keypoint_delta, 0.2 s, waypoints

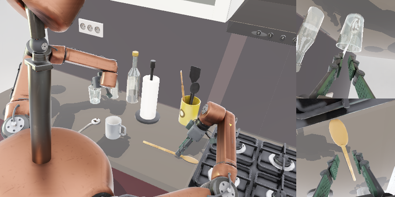R 229 850 983, -34 93 16, -44 0 -90, 40. L -243 758 1410, -38 49 78, -90 0 -44, 17. Camera 897, 4 51 86, 100 -8 0

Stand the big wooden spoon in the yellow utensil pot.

R496520502482501465516501537 L515453470463501483535501518
